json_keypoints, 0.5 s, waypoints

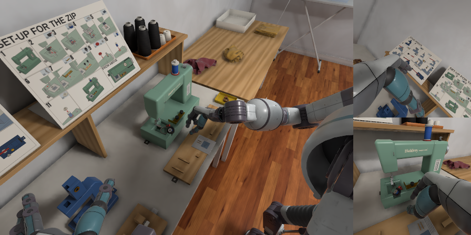R 580 69 108, 22 45 -87, 92 -39 3, 9, tips 21 37 153, 23 79 155, 9 54 93. L 420 598 455, 87 -37 -32, -42 -90 -9, 119, tips 21 13 152, 30 -130 154, 6 -130 154. Base. Camera 160 566 850, 50 -48 -72, -68 -73 1
{"right": {"points": [554.0, 15.0, 212.5, 566.8, 74.3, 107.9, 593.9, 62.9, 108.8], "thumb": [21.4, 36.9, 153.3], "index": [23.2, 79.2, 154.6], "middle": [8.8, 54.3, 92.5]}, "left": {"points": [315.4, 642.5, 493.9, 391.1, 535.4, 448.8, 449.0, 661.2, 461.6], "thumb": [21.4, 13.5, 151.9], "index": [29.9, -129.6, 153.6], "middle": [5.8, -130.1, 154.5]}, "base": [0.0, 0.0, 0.000]}

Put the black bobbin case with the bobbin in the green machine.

{"right": {"points": [570.6, 54.5, 224.2, 564.9, 97.8, 109.6, 614.7, 87.8, 114.7], "thumb": [21.3, 21.8, 153.3], "index": [21.3, 94.0, 154.6], "middle": [8.8, 54.7, 92.0]}, "left": {"points": [315.3, 642.6, 493.9, 391.0, 535.5, 448.9, 448.9, 661.2, 461.6]}, "base": [0.0, -0.2, 0.000]}
